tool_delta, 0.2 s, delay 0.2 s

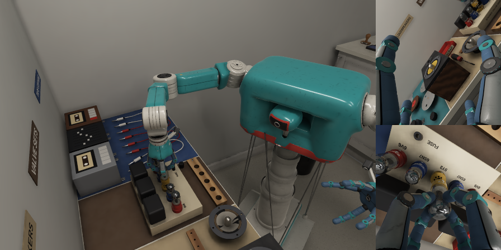R -115 624 604, 0 100 0, 15 0 -99, 24, tips 0 -15 123, 17 0 122, 0 22 123, -19 0 123. L 388 586 414, -99 7 -12, -11 11 99, 126, tips 0 73 123, 73 0 123, 0 -73 123, -73 0 123. Base. Camera 783, -3 59 81, 100 5 0

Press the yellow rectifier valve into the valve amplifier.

R501497511498499498485t500529479i463500470m500458467r539500468 L500500500 B500500500
